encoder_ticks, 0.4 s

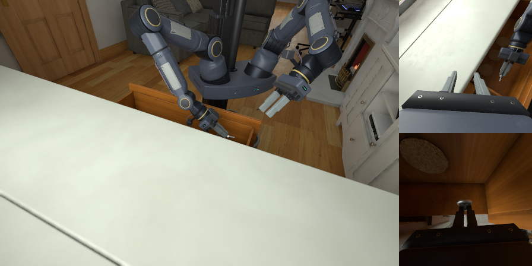R joints 68 48 28 122 63 22 -169, 400 -244 128, 51 63 -58, -80 60 -4, 6. L joints -35 60 -8 57 32 54 83, 560 -213 356, 3 -68 -74, -93 25 -27, 40. Torso joints 320. Camera 943 -618 694, -68 31 -66, 37 93 6
2817,2599,2370,3433,2761,2297,125,6,1655,2726,1955,2695,2409,2661,2993,40,320

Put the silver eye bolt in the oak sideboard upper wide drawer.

2888,2779,2428,3360,2596,2159,175,0,1655,2724,1954,2694,2409,2664,2994,40,318
